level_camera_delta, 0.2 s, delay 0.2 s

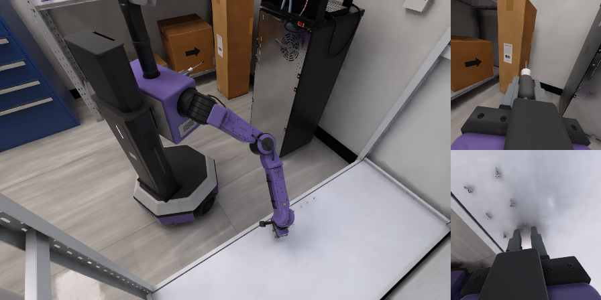R 235 1134 402, 0 100 0, 24 0 -97, 23. L -287 753 1329, 60 0 80, 80 5 -60, 29. Base. Camera 1312, -2 76 65, 100 3 0

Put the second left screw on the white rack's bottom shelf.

R506427563515504503500 L500500500500500500490 B500500500
